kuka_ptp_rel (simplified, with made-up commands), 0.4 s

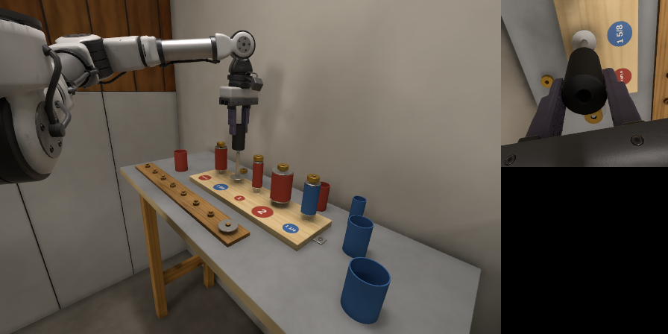R joints -46 104 81 97 76 97 58, 751 -35 189, 0 1 -100, -94 35 0, 37. Torso joints 587. Base. Camera 137 -335 327, 86 36 -35, 40 -92 4

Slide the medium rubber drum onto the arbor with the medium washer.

PTP_REL {A1 -0.18, A2 -0.74, A3 0.74, A4 0.77, A5 0.76, A6 -0.78, A7 -0.31}
GRIP(32.3)
